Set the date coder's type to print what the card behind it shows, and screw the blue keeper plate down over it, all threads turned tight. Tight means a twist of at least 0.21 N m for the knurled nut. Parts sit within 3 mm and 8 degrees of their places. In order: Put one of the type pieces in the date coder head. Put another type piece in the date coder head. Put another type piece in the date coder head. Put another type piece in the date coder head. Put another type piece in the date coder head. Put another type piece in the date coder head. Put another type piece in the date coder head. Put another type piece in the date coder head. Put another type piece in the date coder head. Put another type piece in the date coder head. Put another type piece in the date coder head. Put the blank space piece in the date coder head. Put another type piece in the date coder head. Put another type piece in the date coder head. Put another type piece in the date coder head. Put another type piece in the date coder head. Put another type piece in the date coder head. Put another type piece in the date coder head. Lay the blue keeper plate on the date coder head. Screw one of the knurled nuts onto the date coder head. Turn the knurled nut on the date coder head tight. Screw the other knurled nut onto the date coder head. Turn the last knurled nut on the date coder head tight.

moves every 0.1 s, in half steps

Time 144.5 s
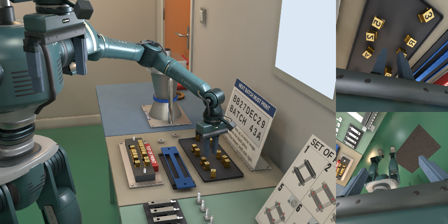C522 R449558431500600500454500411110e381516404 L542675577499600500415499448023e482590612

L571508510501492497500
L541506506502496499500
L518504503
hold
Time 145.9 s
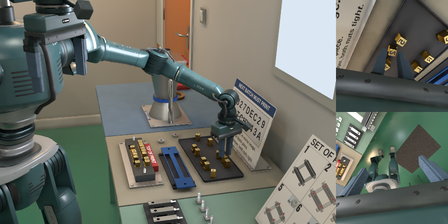C522 R449558431500600500454500411110e381516404 L553676579500600500417500444023e487594604

L499512498
L499520498
L500522500
L500518500
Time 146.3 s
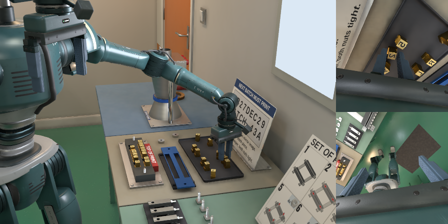C522 R449558431500600500454500411110e381516404 L553680579500600500417500444023e487595602

L500512500
hold
L500502500500498500477
hold
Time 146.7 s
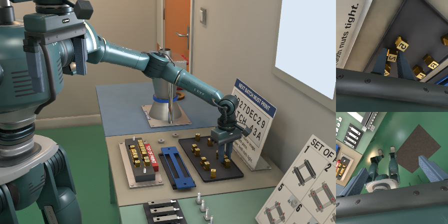C522 R449558431500600500454500411110e381516404 L553681579500600500417500444023e487596601

hold
hold
L500498500
L498492501
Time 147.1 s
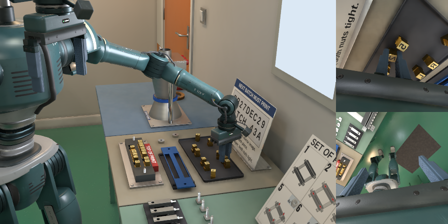C522 R449558431500600500454500411110e381516404 L552681579500600500417500444015e487596601

L500484500
L500470500
L500456500
L496448500
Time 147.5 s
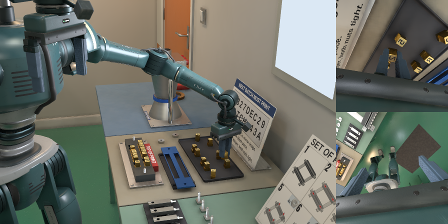C522 R449558431500600500454500411110e381516404 L552675579500600500417500444015e487593604

L487450498500502500500
L466462497500506500500
L441476495500510500500
L409490490500514500500
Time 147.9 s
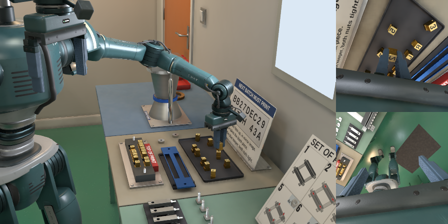C522 R449558431500600500454500411110e381516404 L545667578501600500415501447015e482587612

L383496489498516501500
L370500488499518503500
L366500485499518503500
L364502484500520500500
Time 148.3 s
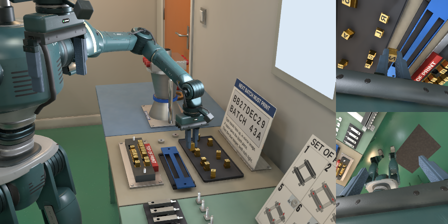C522 R449558431500600500454500411110e381516404 L521666576500600500410501457015e471578625

L365502486500520500500
L370502488499518503500
L382500488499516503500
L406500490500514500500
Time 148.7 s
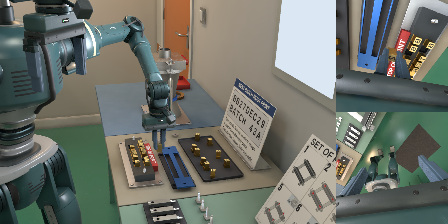C522 R449558431500600500454500411110e381516404 L489666572500600500404500472015e464570630

L433502493500510500500
L463512496
L486522499501502502500
L497528499
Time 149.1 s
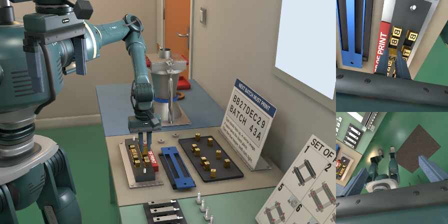C522 R449558431500600500454500411110e381516404 L480668572500600500403500477015e463569630

L500528500
L500518500
hold
hold
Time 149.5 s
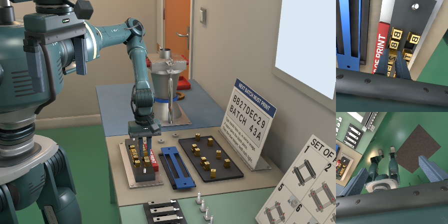C522 R449558431500600500454500411110e381516404 L479673571500600500403500477015e465572630

hold
hold
hold
L502498499
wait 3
L499504498
L499508498
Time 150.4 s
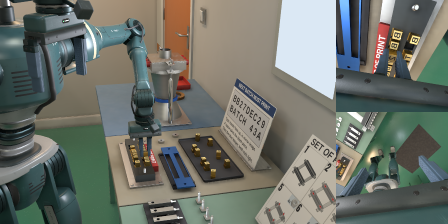C522 R449558431500600500454500411110e381516404 L479673571500600500403500477015e465572629

L499510498
L500510500
L500510500
L500512500
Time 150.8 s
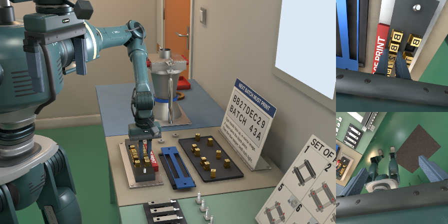C522 R449558431500600500454500411110e381516404 L479675571500600500403500477015e465574629

L503512501500500500510
L503506501500500500508
hold
hold
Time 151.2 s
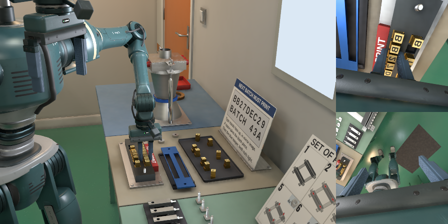C522 R449558431500600500454500411110e381516404 L480677571500600500403500477023e466575629

hold
hold
L500492500
L500484500
L499476498
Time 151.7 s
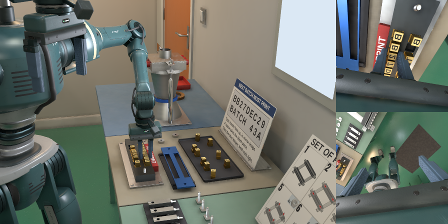C522 R449558431500600500454500411110e381516404 L480675571500600500403500477023e465574629

L500474500
L508480502500496500500
L519488505498490501500
L546496512500476500500
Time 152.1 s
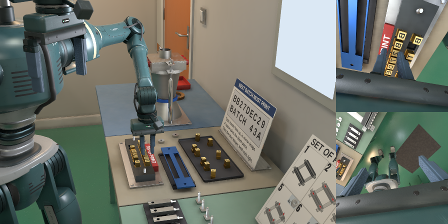C522 R449558431500600500454500411110e381516404 L483670572500600500404500471023e464571630

L574500520500460500500
L600504525500446500500
L621504529499436498500
L627508532499432498500
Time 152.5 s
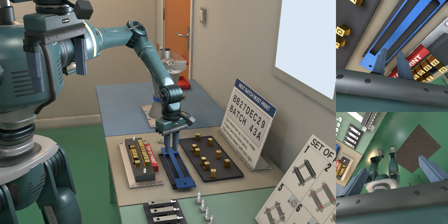C522 R449558431500600500454500411110e381516404 L507671578500600500425500433023e467574628

L630512533500432500500
L630514533500430500500e542540464
L627514532502432499500
L617512529502438499500
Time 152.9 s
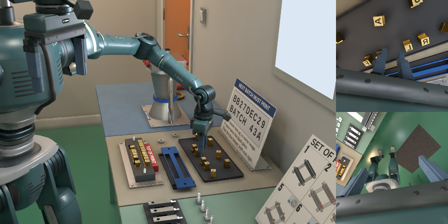C522 R449558431500600500454500411110e381516404 L532674584500600500463499407023e476583620

L596512525502448499500
L568508518501464497500
L538506510501480497500
L516504507502492499500
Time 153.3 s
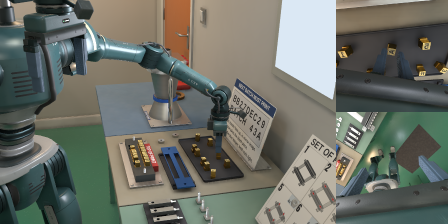C522 R449558431500600500454500411110e381516404 L548676588500600499493499400023e483590611

hold
hold
L500500500
L500502500
L500516500
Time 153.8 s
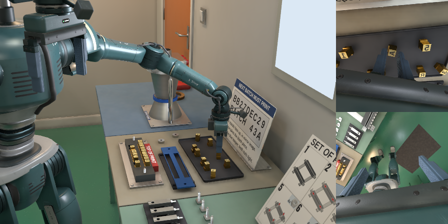C522 R449558431500600500454500411110e381516404 L548676588500600500493500400023e483590611

L499530498
L499526498
L500514500
L501508502
